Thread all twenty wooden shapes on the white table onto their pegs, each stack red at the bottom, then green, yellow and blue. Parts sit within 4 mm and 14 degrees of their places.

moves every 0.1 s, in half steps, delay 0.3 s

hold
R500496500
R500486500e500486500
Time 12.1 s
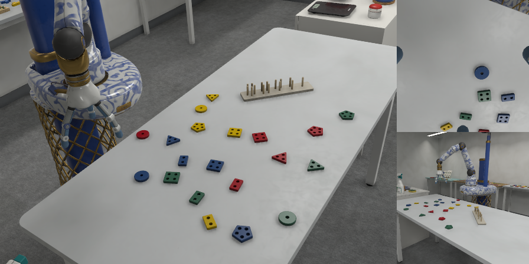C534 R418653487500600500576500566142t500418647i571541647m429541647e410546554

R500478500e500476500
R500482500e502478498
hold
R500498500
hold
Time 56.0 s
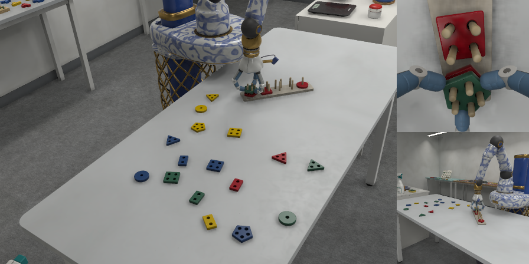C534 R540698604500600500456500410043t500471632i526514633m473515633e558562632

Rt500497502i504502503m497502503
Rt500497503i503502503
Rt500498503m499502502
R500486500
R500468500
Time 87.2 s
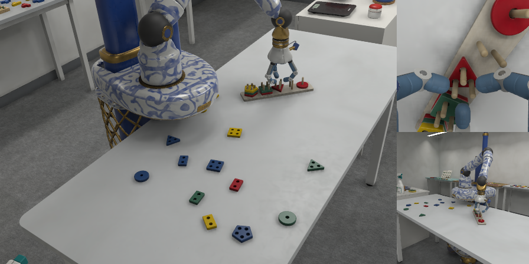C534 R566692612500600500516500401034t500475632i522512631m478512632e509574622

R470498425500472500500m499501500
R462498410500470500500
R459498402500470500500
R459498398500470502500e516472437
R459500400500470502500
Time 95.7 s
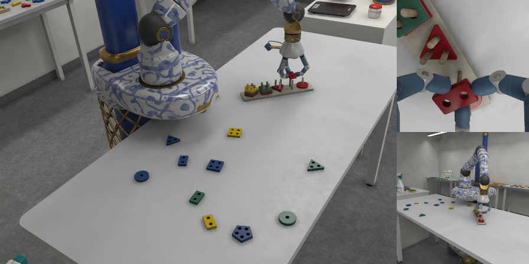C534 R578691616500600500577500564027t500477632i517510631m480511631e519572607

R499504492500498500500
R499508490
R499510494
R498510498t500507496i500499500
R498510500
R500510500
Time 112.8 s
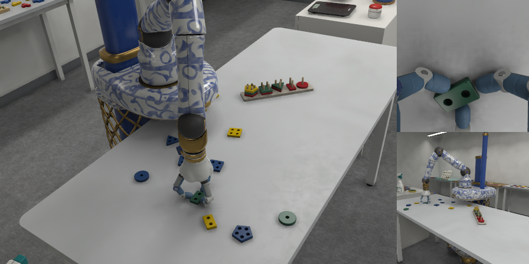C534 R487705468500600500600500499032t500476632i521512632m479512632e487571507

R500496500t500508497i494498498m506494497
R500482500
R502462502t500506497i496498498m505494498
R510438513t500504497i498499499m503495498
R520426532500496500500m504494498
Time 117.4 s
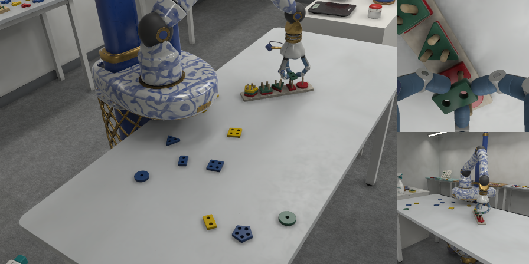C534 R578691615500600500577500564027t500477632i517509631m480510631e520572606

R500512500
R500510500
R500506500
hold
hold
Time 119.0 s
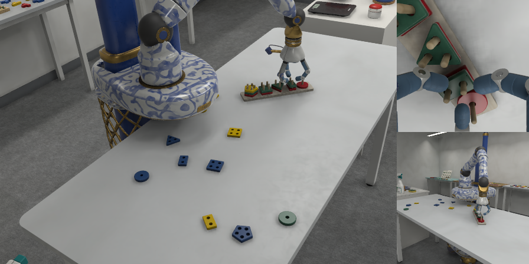C534 R578694614500600500578500563033t500473632i520510631m478512632e521574606

R497472490t500493503i508505504
R495482476
R492490453
R484496423
R480498402
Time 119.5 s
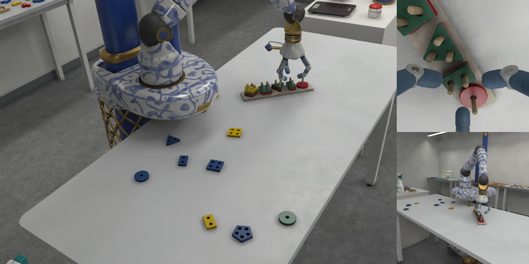C534 R578690613500600500578500563050t500466635i529516635m471516635e520572605

R476500392e504478449
R476498390i500501500
R476498390
R476500388
R478500388
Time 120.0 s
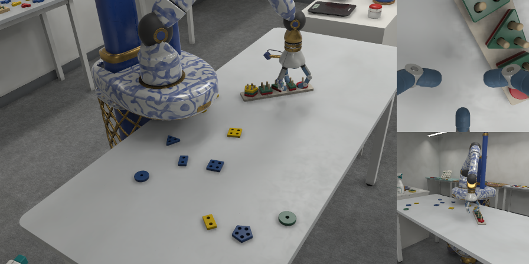C534 R573689590500600500578499563052t500465636i530517635m471517635e520566595

R478498390
R478500390
R476500390e502498439
R476500390e501500441
R478500390500498500500e498504438
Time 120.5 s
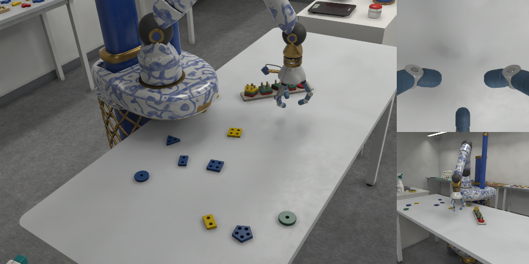C534 R568689561500600500578499563052t500465636i529517635m471517635e521562577

R478500388
R478498388
R476498390498500500500
R478500390
R478500388
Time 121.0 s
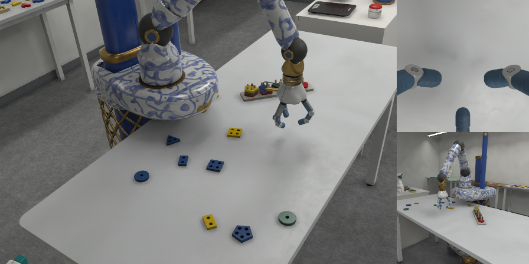C534 R563689534500600501577499563052t500465636i529517635m471517635e521562560

R478500388
R476500390
R478500390e493528442
R478500388
R478500388
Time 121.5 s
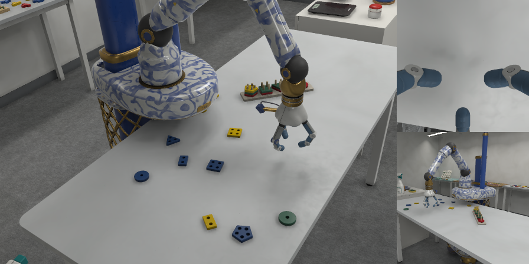C534 R556689501500600500577500563052t500465636i529517635m471517635e518566542

R478500388
R478500390
R478500388
R478508392
R479522396
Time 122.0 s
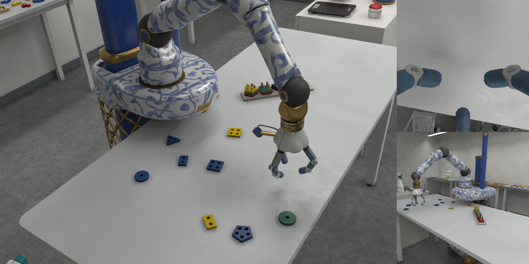C534 R550689471500600500577500563052t500465636i529517635m471517635e515575525

R481532416
R487536441
R494528469
hold
hold
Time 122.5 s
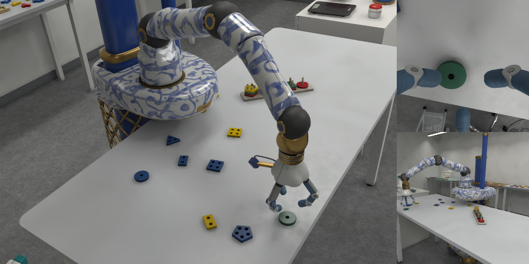C534 R545694446499600501577500564052t500465636i529517635m471517635e510592509

hold
R500500500
R500502500
R502508500
R504516498
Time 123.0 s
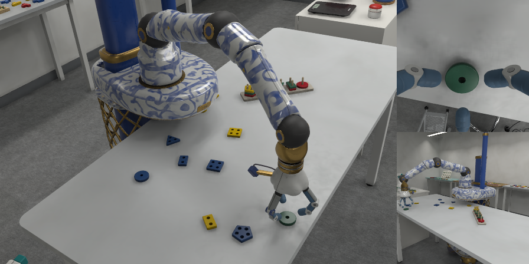C534 R545697443500600500577500564052t500465636i529517635m471517635e509597506

R504522498
R502524500
R500524500
R500520500t500502498i498498497m502499497
R500516500t500502499i498498499m502499499
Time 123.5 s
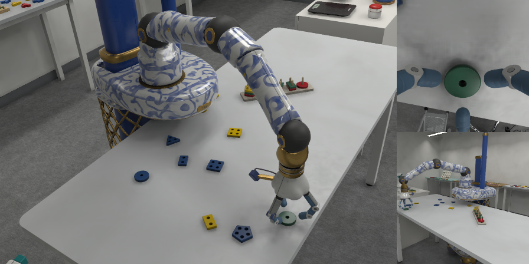C534 R545700443500600500577500564052t500465636i529517635m471517635e510600506

R500512500t500505498i494496498m506497498
R500508500t500501500i499500500m501499500
Rt500503500i496498498m505497498
Rt500502499m503498498
Rt500505498i493496497m507496497
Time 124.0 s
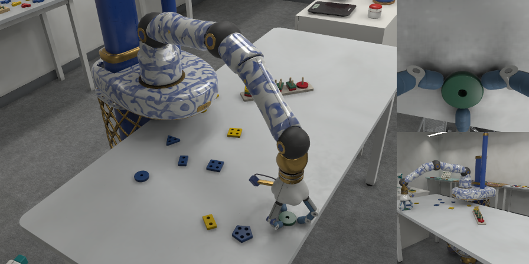C534 R545704442500600499577501563045t500469633i526515633m474515633e510604505

Rt500507497i490494495m510495495
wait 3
R500498500
R500484500
R501464504e505474507
R504440516500498500500e506448519
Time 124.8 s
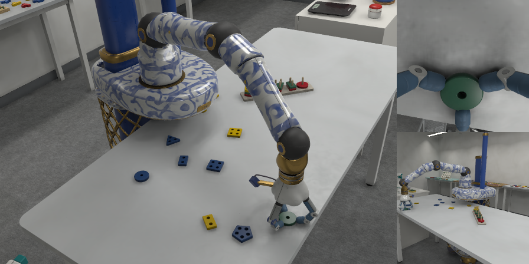C534 R545705442500600499577500563041t500471632i524513631m476514631e510604505

R508426531e508430529
R515440557500496500500e513424541
R522468580502494500500
R526488597502494502500
R527496603500492502500
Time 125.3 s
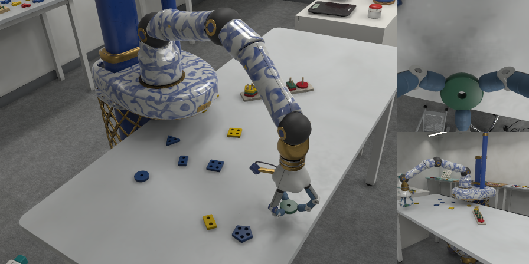C534 R546694446500600499577500564041t500471632i524513631m476514631e511594509

R527498605500492500500
R527498605502490500500
R527498603502490502500
R529500605500490502500e520472560
R529500603500490500500e518474560
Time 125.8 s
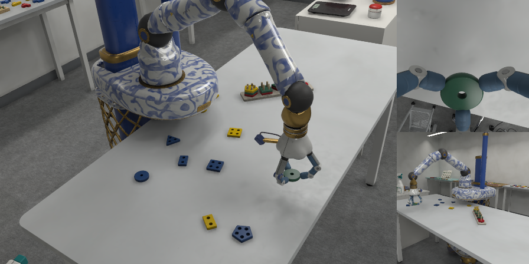C534 R553690470500600499573500569040t500471632i524513631m476514631e515577523

R527498603502490500500e515476559
R527498603502490500500e513480555
R529500605500490502500
R527500605500488502500
R527498605502488500500
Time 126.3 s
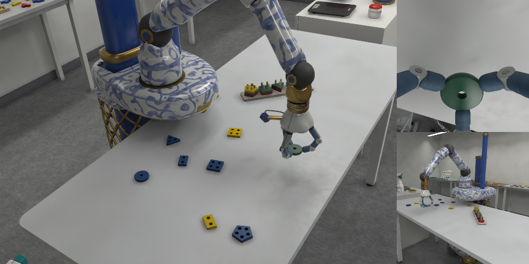C534 R560689498500600500566500575040t500471632i524513631m476514631e519569539

R527500603502490500500
R529500603500490500500
R529500603500490500500
R527498603502490500500
R527500603502490500500
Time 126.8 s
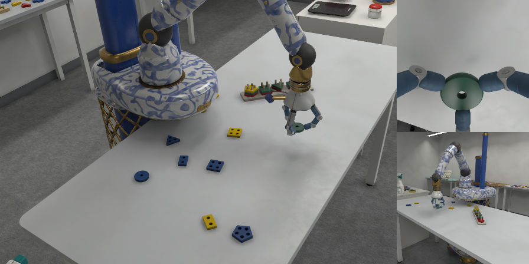C534 R566689523500600500559500581040t500471632i524513631m476514631e522565554

R529500603500490500500e508506563
R529500603500490500500e508508565
R527500603502490500500
R527500603502490500500
R529500603500490500500
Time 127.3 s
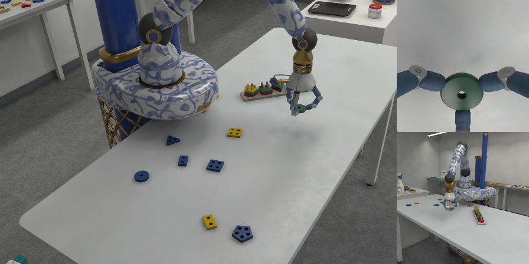C534 R574690554500600500551500586040t500471632i524513631m476514631e524565569

R529500603500490500500
R529500603502490500500i491496496m508495496
R527500603502490500500
R529500603500492500500
R526500597500494500500e501530556
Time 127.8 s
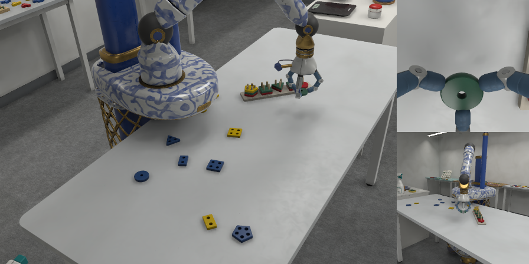C534 R582690582500600500542500591040t500471632i524513631m476514631e526569584

R523500588502494498500e502530550
R518500564502496498500e502522532
R511500541e502514516
R506502519
R501506506
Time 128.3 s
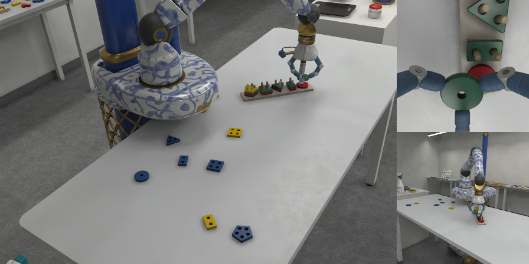C534 R589690608499600500536500593040t500471632i524514631m476513631e526576598

hold
hold
hold
R500500498
R500504500
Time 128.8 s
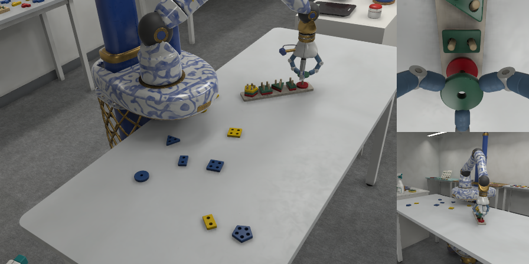C534 R590691614500600500535500594040t500471632i524514631m476513631e527579600

R500506500
R500510500
R500510500
R498512500
R498512500
R500512498
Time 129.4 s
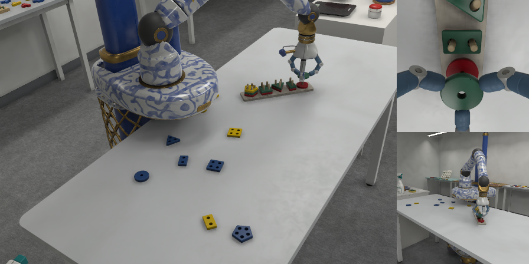C534 R590692614500600500535500594040t500471632i524514631m476513631e527579600

R500510498
R500510500
R500510500
R500510500
R498512500
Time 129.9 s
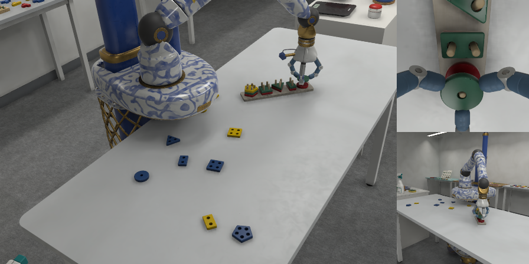C534 R590695614500600500535500594040t500471632i524514631m476513631e528581600

R498512500t500503499i495498498m505498498
R500512500t500499500i499500500m501500500
R500508500i501500500m499500500
Rt500498500i501501500m499501500
Rt500498500i502501500m498501500
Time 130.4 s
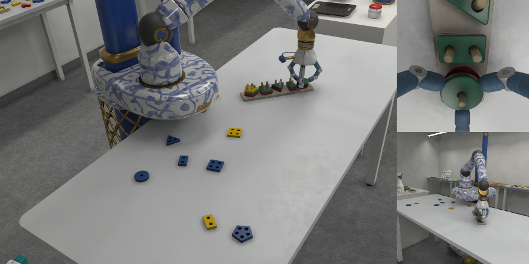C534 R590698614500600500535500594041t500470632i524514631m476513631e529583601

Ri502501501m498501501
Rt500498501
Rt500499502i502501502m498501502
R500492500
R500476500m499501501
